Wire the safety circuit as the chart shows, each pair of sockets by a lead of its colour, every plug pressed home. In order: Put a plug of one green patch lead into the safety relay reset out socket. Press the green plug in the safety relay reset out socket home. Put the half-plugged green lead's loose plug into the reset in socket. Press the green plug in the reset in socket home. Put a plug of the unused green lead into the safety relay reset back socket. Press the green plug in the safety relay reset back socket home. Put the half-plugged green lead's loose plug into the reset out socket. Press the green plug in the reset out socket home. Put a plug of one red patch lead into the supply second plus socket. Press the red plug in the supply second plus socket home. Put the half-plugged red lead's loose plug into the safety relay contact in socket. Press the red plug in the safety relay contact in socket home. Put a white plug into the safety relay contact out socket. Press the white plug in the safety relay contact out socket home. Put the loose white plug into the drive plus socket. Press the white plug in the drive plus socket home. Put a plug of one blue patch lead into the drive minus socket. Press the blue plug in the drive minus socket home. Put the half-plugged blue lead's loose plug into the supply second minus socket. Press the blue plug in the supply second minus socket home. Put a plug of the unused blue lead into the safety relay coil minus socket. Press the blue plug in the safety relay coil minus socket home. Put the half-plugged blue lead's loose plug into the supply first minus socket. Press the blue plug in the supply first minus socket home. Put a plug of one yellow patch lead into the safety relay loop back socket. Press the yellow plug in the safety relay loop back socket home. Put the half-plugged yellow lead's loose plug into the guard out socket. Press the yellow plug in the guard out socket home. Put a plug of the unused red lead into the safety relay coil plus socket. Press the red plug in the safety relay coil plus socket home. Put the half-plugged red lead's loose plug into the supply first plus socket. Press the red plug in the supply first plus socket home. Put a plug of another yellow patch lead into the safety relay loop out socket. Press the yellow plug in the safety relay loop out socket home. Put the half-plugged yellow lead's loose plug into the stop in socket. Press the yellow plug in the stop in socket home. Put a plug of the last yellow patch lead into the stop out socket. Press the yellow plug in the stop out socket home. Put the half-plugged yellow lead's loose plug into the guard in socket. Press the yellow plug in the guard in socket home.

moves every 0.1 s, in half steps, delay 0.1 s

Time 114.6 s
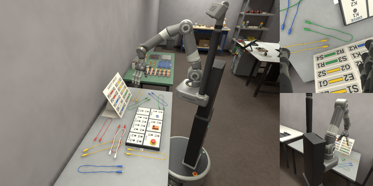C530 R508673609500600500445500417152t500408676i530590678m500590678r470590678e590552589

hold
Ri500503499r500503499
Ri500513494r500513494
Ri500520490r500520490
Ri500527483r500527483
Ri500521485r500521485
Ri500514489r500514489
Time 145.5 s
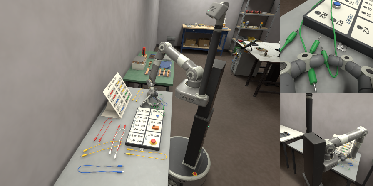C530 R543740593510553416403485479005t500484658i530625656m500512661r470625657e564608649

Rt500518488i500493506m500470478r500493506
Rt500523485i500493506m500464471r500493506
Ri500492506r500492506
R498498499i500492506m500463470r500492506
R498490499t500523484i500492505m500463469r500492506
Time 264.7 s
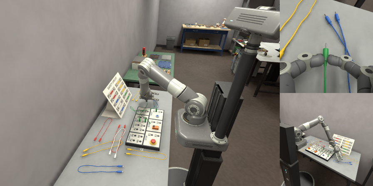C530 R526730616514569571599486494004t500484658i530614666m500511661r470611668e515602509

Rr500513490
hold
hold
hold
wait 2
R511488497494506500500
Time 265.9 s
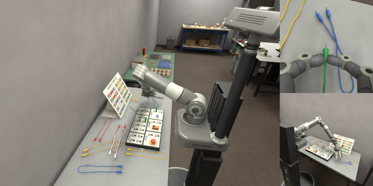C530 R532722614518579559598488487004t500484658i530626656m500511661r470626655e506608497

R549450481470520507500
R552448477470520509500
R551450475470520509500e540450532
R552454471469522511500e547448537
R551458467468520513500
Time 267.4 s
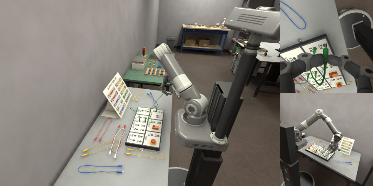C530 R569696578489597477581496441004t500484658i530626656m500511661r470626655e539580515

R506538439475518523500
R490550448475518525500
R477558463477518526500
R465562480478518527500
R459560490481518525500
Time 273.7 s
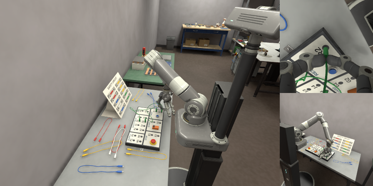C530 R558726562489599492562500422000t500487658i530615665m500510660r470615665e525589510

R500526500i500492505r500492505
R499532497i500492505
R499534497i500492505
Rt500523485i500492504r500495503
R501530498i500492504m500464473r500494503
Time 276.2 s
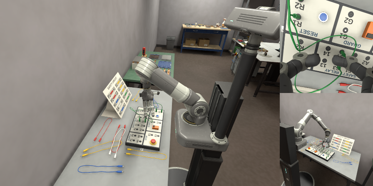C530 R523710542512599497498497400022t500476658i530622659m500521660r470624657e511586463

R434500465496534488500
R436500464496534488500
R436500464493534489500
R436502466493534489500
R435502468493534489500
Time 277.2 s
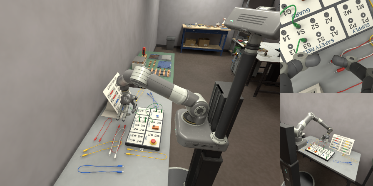C530 R486710521524593472436494423022t500476658i530622659m500521660r470624657e504597461

R436506466487534494500
R436508466487536494500
R436510466487536496500
R438510464486534497500
R438512464486534497500
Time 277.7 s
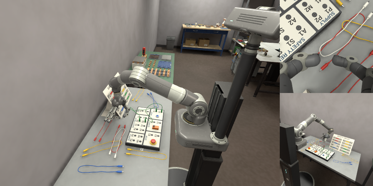C530 R468712511518587454414491449022t500476658i530622659m500521660r470624657e502601471

R437514466488536498500
R437516466487536500500
R438518464485536501500
R440520465485536501500
R440524465487534502500
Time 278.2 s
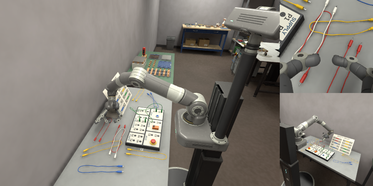C530 R450716500503580440402489482022t500476658i530622659m500521660r470624657e501606478

R442528466488534504500
R446534467488536504500
R452540473488534504500
R461544478488530504500e491528501
R477544486492524506500
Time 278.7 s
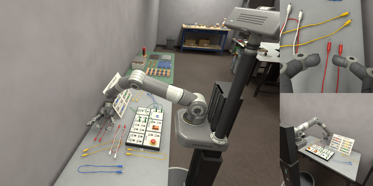C530 R435725491481572433402487514022t500476658i530622659m500521660r470624657e500612481

R491536495494518504500
R498520499497512503500
hold
hold
hold
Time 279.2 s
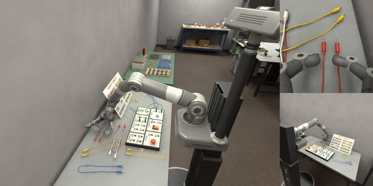C530 R432731490471568433405486526022t500476658i530622659m500521660r470624657e498616481

R496516486503498499500
R492530472503496499500
R490534467500496500500
R492528474500496500500
R494524481500496500500
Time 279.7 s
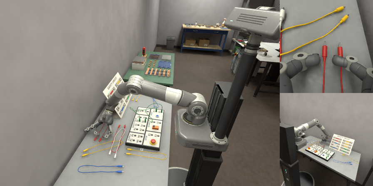C530 R431737484474569433404486524022t500476658i530622659m500521660r470624657e497619479

R495520484
R499514491502498501500
R501508498
R499506502500500500500
R499506502
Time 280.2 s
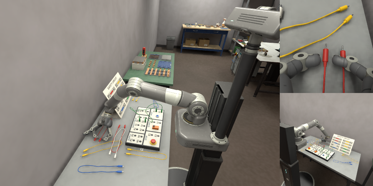C530 R430740481475569432403486521022t500477657i530622659m500521660r470624657e496623478

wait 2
Rt500504501i500503497m500495500
hold
Rm500495500
Rt500503500i500503497m500495500
Rt500503500m500495500
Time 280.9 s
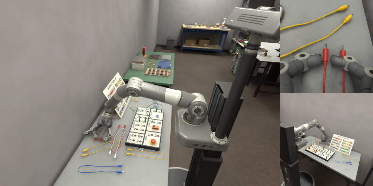C530 R430741481475569432403486521014t500480657i530621660m500517660r470624657e496623478

Rm500495500
Rt500503501m500495500
Rt500503501m500495500
Rt500502499m500494496r500499501
Rt500511493i500501499m500480486r500495504
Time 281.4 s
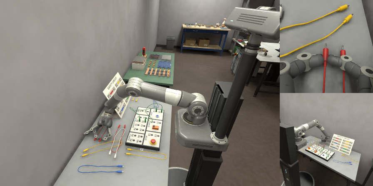C530 R430741482475569432403486521005t500483658i530621661m500511661r470624657e496623478

Rt500519487i500497503m500469475r500493506
Rt500521485i500494505m500466471r500492506
R500500500t500523485i500493506m500464471r500492506
R502494501i500493505r500492506
R502484501t500523484i500494504m500464470r500492506
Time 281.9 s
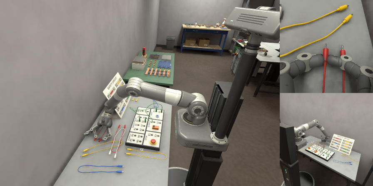C530 R430741482475569433403486522004t500483658i530615665m500511661r470618662e496623478

R502470501i500494504m500464469r500492505
R500458500t500522485i500493504m500465471r500492505
R500454500t500519487i500492505m500469475r500492505
R500466500t500516490i500492505m500474480r500492505
R500486500t500512492i500492504m500478484r500492505
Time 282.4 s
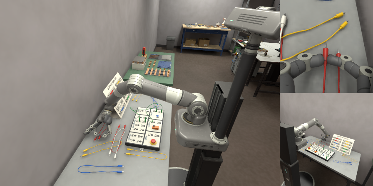C530 R430731482475569433403486522004t500484658i530603673m500511662r470605671e498615477

Rt500511493i500498501m500481486r500491504
hold
Ri500501499m500481487
Ri500515490r500518490
Ri500520487r500522487
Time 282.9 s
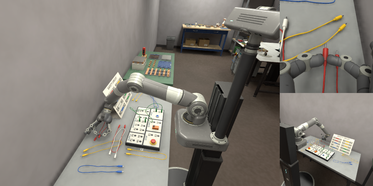C530 R430730482475569432403486521004t500483658i530599675m500511661r470595676e498615477

Ri500521485r500521486
Ri500515488r500517487
hold
hold
hold
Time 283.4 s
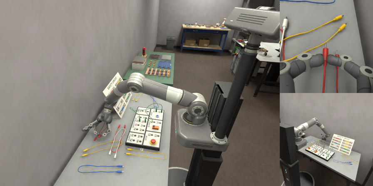C530 R430730482475569432403486522004t500483658i530623659m500511661r470625657e498615477

hold
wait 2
R511468499503490503500e504480489
R523436501506480508500e511456485
R547428503507472511500e518444489
R571438507504468512500e522444491
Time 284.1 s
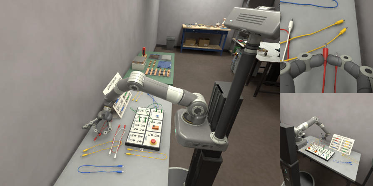C530 R432723482478570432403482514004t500483658i530625657m500511661r470626655e499610475

R585450510504468512500
R590462507503468511500
R589474507503468509500
R577484509503468511500
R547492505504454531500
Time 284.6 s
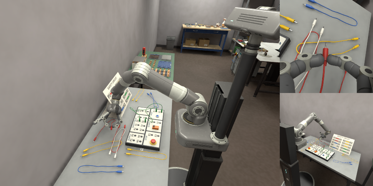C530 R455711484489571431406470484004t500483658i530625657m500511661r470626655e505595472

R516498501505440554500e492508485
R502502501506434563500e487516481
R498504499508432564500
R500500500508432564500
R500500500506434563500
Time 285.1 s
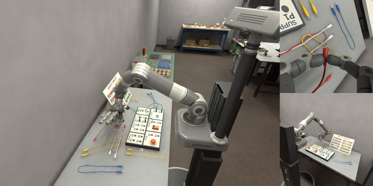C530 R461710484493571430452436440004t500483658i530625657m500511661r470626655e505596469

R500500500506434563500
R500500500507434566500e496508488
R500500500507434566500
R500500500507434566500
R500498500506434565500
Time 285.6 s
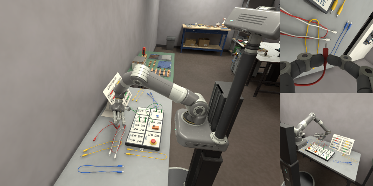C530 R461710485493571430539438432004t500483658i530625657m500511661r470626655e504597467

R500500500506434565500e494512487
R502500501508434564500
R527498501506448546500
R559496505501466523500
R583498509500472513500
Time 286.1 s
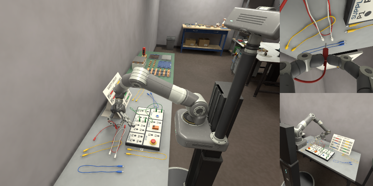C530 R463710485494571430594481473004t500483658i530625657m500511661r470626655e503599464

R592504510501470511500
R595512507498470512500e494512492
R594522508496470511500
R580536508497470509500
R561548506497472509500
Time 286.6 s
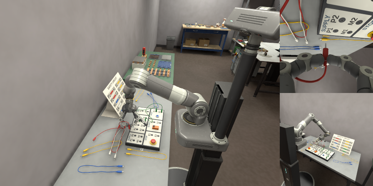C530 R489712487505570429600494501004t500483658i530625657m500511661r470626655e502600462

R535552501496482505500
R513548500499492502500
R502530501
hold
hold
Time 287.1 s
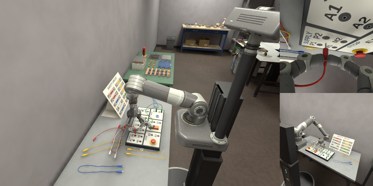C530 R498724488511569429599500515004t500483658i530625657m500511661r470626655e498611463

hold
hold
R499504502
R499508504500502500500
R499510502
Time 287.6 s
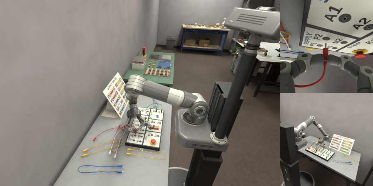C530 R497724488511570429599500515004t500483658i530625657m500511661r470626655e498611464

R500512500
R500512500
R500510500
R500510500e496512494
R500508500
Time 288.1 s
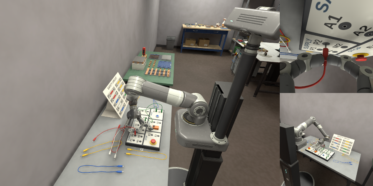C530 R497727488511569429599500514004t500483658i530625657m500511661r470626655e497614464

R500506500
R500506500
hold
hold
R500506500
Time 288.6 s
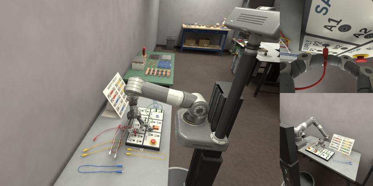C530 R497728488510569429599500514004t500483658i530625657m500511661r470626655e497614464

R499508502
hold
R500506500
hold
hold
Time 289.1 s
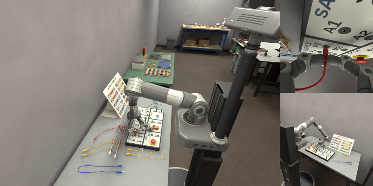C530 R497729489511569429599500514004t500483658i530625657m500511661r470626655e496615465

Rt500509495m500485491
Rt500503498i500501500m500495497
Rt500499500i500501500m500501500
Rt500498500m500502500
Rt500496500m500504500
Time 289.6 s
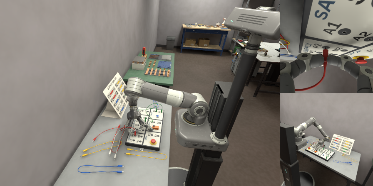C530 R497729489510569429599500514005t500483658i530625656m500511661r470626655e496615465

Rt500495500m500505500
Rm500507499r500499501
Rt500498500i500502498
Ri500503498
Ri500503497m500501500
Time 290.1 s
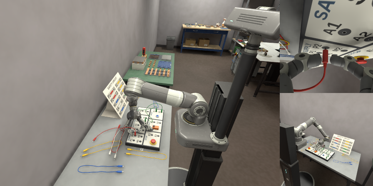C530 R497729489511570429599499514016t500479658i530622659m500518660r470626656e496615464

R501500498502500501500i500500499
R501496498514500503500i500502497
R499490496528500505500i500501499
R503488492534500505500t500501500
R502490494535500503500i500500501
